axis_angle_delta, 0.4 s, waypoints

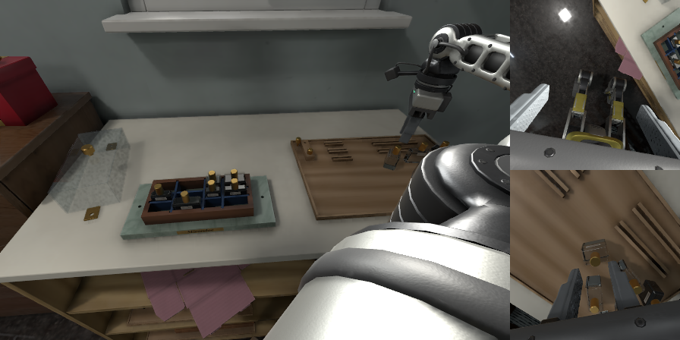R 159 -680 114, 0 0 -100, 26 -96 0, 34. L 360 99 379, 0 0 -100, 0 -100 0, 110. Base. Head -46 42. Camera 98 -60 427, 52 -53 -67, -72 -70 0

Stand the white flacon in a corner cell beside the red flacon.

right position: 0.0 0.0 -4.7; rotation: -0.22 0.05 0.97 0.8
left position: 0.0 0.0 0.0
base: 0.0 0.0 0.0
head: 0.1 0.0
